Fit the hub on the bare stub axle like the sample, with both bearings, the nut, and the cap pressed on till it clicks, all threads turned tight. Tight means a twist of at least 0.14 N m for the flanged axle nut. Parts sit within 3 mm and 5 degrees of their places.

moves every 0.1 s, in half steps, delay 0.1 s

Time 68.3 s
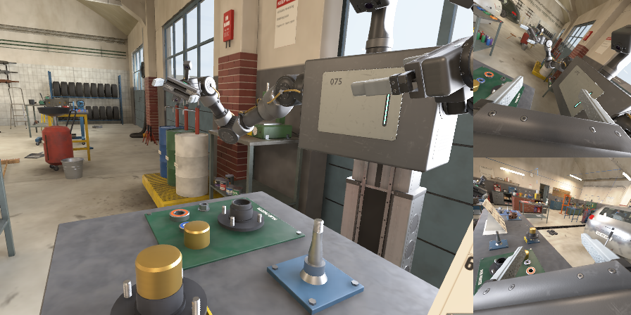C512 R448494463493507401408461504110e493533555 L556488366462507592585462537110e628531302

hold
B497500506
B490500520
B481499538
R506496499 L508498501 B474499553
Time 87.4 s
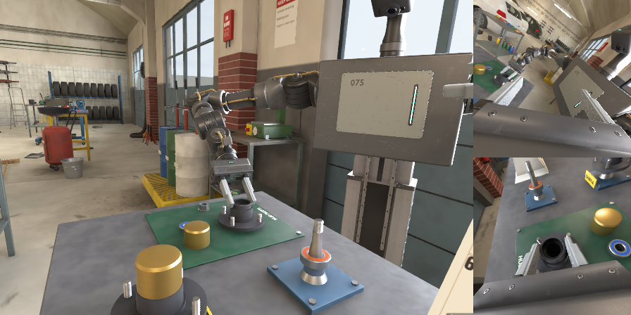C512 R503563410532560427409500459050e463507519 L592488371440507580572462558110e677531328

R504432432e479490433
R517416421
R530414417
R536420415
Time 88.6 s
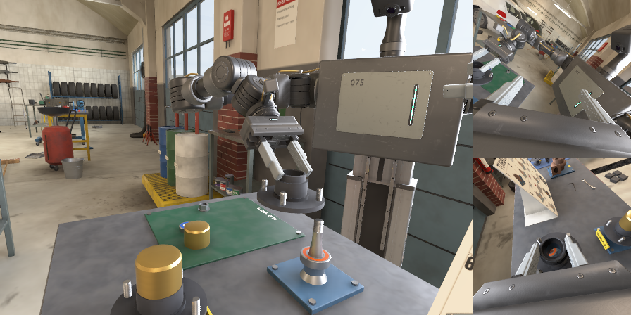C512 R524531364532561427409500459050e460498459 L592488371440507580572462558110e677531328

R552512466e522512444
R534536488e517530472
R514552502e506546499
R503564506e503554510
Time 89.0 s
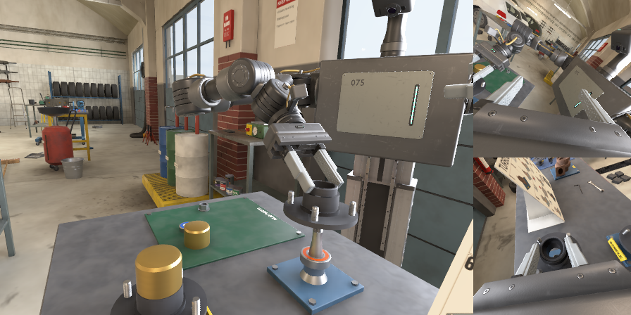C512 R535534355532561427409500459050e465499446 L592488371440507580572462558110e677531328

R499556506e500546514
R500538504
R500516504
hold
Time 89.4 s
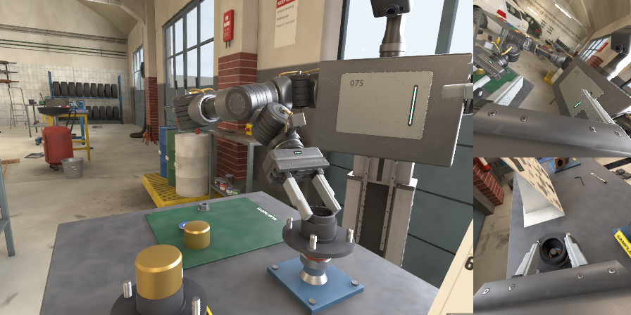C512 R535546355532561427409500459050e466508447 L592488371440507580572462558110e677531327

hold
hold
R502494502
hold
hold
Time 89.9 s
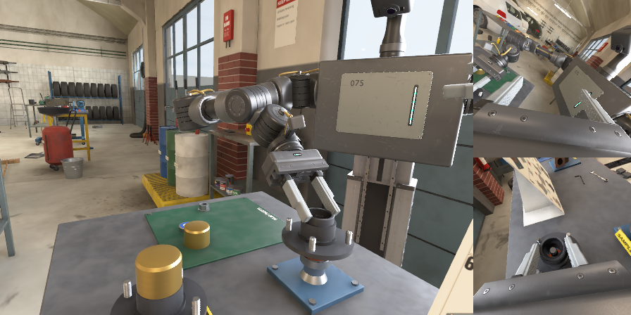C512 R535546355532561427409500459050e466509448 L592488371440507580572462558110e677531327

R502492504
R504492504
hold
hold
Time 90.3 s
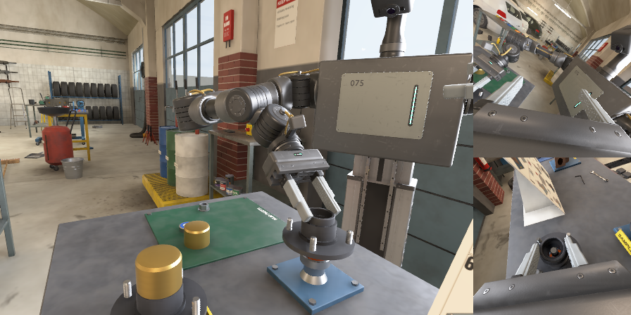C512 R535546355532561427409500459050e466509448 L592488371440507580572462558110e677531327

R500494502
hold
R500500502
R500514502
R500526502
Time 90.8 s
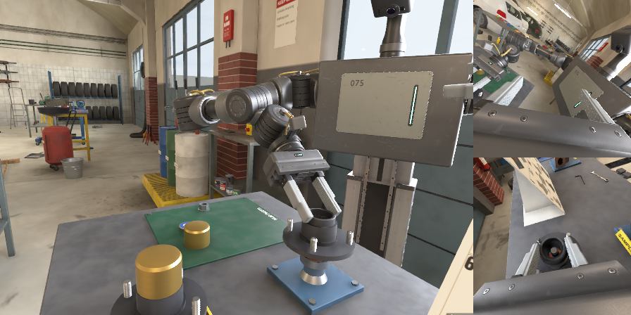C512 R535546355532561427409500459050e466509448 L592488371440507580572462558110e677531327

R500530504
R500526504
R500522504
R500514502
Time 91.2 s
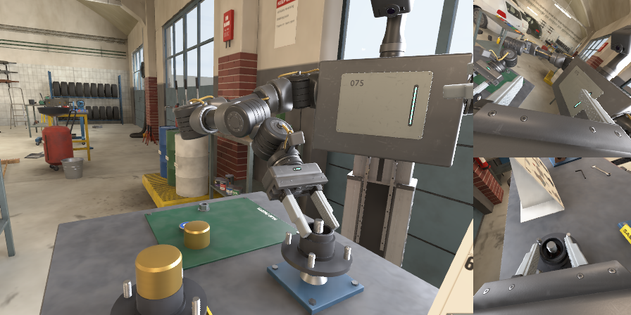C512 R535554355532561427409500459050e467515449 L592488371440507580572462558110e677531327

hold
hold
hold
R502504502500498500523
hold
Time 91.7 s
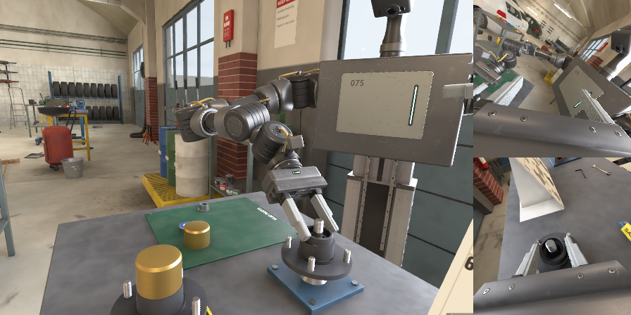C512 R535555355532560427409500459050e467517450 L592488371440507580572462558110e677531327

R502502502
R500496504502500500507
R488480517502502500500
R472464537500504500500
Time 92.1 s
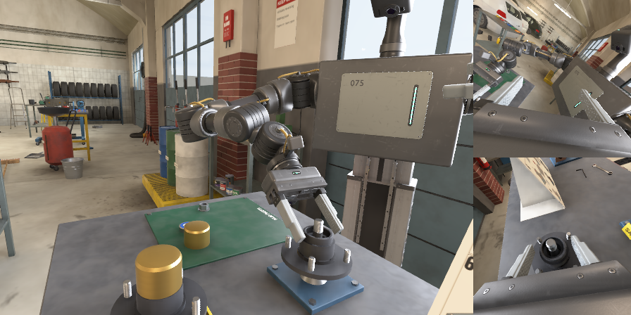C512 R535555356533560427409500459073e467517450 L592488371440507580572462558110e677531327

R448456554498512500500
R428456566498518500500
R415468571500520500500
R410480568500520500500e470472607
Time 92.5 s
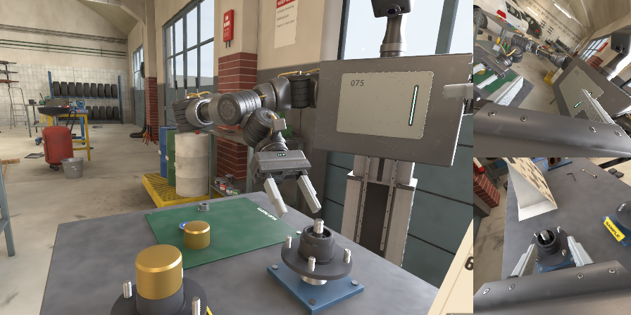C512 R528548364529560425407500464060e461511461 L592488371440507580572462558110e677531327

R406496564500520498500e479482612
R400508561498522498500e486488619
R399520559498522500500e497500614
R399526557498522502500
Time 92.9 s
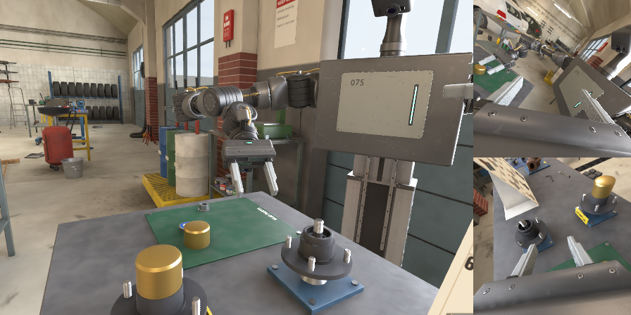C512 R509545377518559422403500478060e457506484 L592488371440507580572462558110e678531328

R404534551498520500500
R406544548498520500500
R408556546500522500500
R415564543500522500500
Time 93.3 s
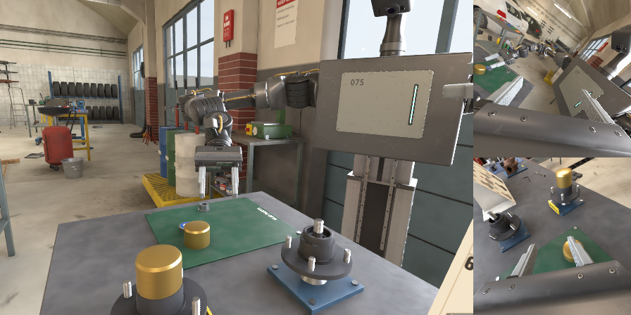C512 R487552390505558419400500494060e459508505 L592488371440507580572462558110e678531328

R432566535498518500500
R449566526498516502500
R468556516
R485540506500506500500
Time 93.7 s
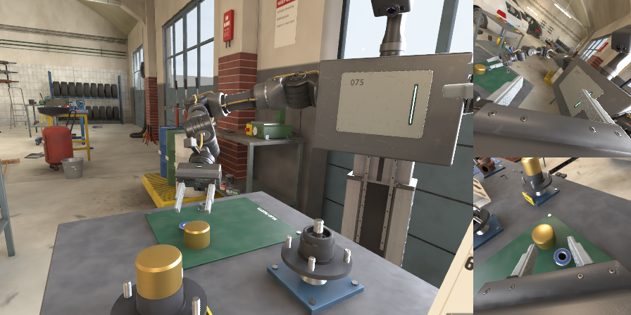C512 R472565397494558418400500508060e462510514 L592488371440507580572462558110e678531328

R496520502
hold
hold
hold
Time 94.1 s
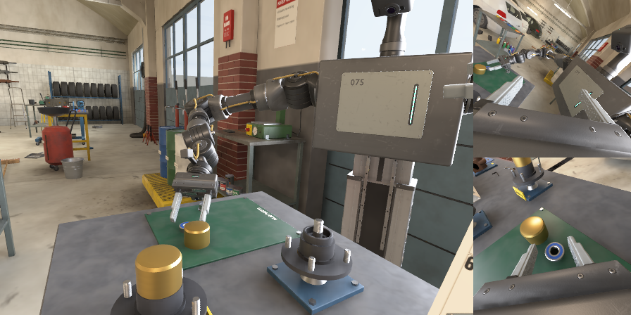C512 R470570398492558419401500510060e462513515 L592488371440507580572462558110e678531328

R500500500
hold
R498502500
hold
R498500500
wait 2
R500508500
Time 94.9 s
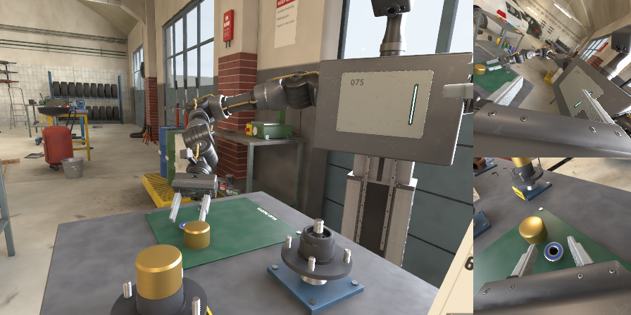C512 R470571398492558419401500510060e462513515 L592488371440507580572462558110e678531328

R500516502
R500518502
R500514502
hold
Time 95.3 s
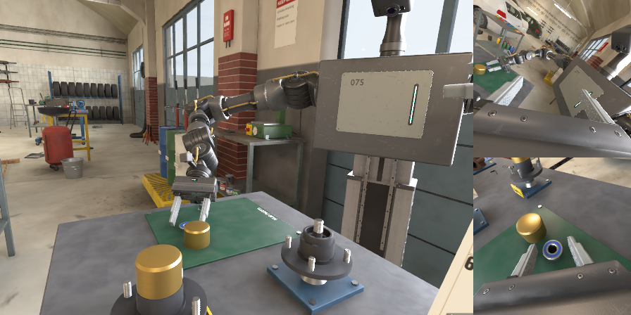C512 R470573398492558419401500510060e463514515 L592488371440507580572462558110e678531328

R500502500
hold
R500500500500500500467
hold
hold
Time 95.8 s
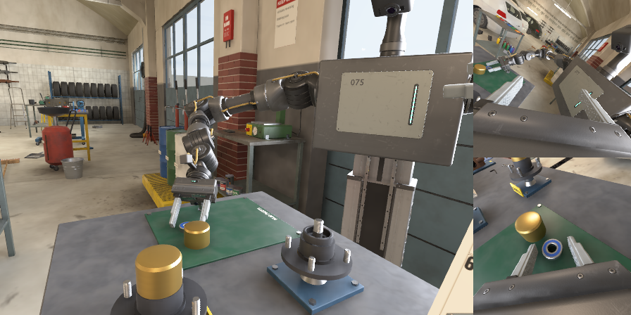C512 R470574398492558419401500510058e463514515 L592488371440507580572462558110e678531328

hold
hold
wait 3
R504472498
R509440495500498500500
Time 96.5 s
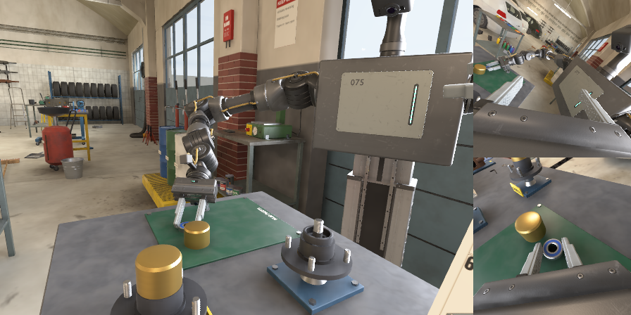C512 R469574398492558419401500510039e463514515 L592488371440507580572462558110e678531328

R519412488500496500500e489460495
R531402479500494500500e486460482
R546402469500494500500e484468464
R557408462500494500500
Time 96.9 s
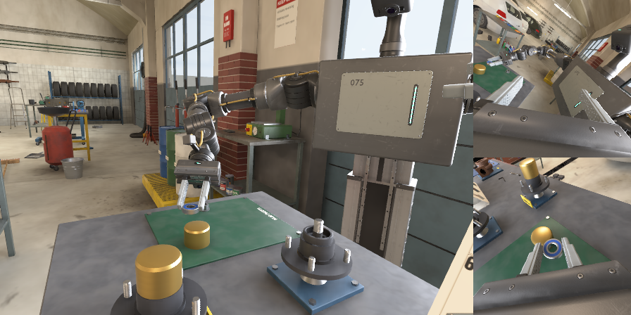C512 R473559396494557418400500508039e461508514 L592488371440507580572462558110e677531328

R570420454500494500500
R576434448500494500500
R585448443500494500500
R589458442500492500500
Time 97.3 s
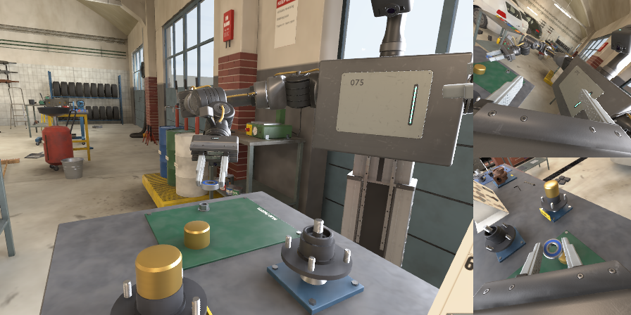C512 R486542387497557418400500504039e457504499 L592488371440507580572462558110e677531328

R591472440e501474369
R596480438500494500500
R596490438500494500500
R596498438500494500500
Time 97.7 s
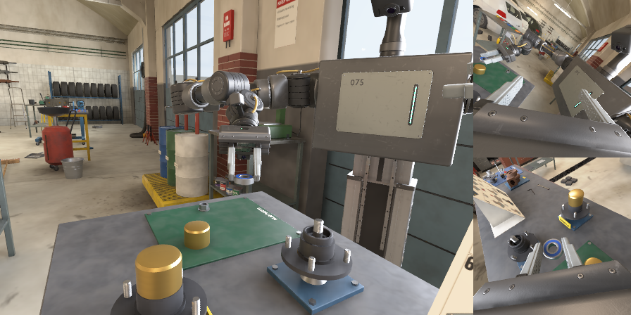C512 R502536377500557418400500500039e457500473 L592488371440507580572462558110e677531328

R594508438500494500500
R593514440500494500500
R582524447500494500500
R569530458500494500500
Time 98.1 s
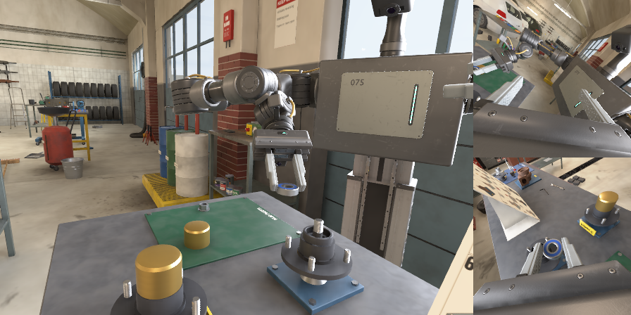C512 R524537362504557418400500495039e465499447 L592488371440507580572462558110e677531328

R543530473
R524526487e514522481
R508518497
R502510500
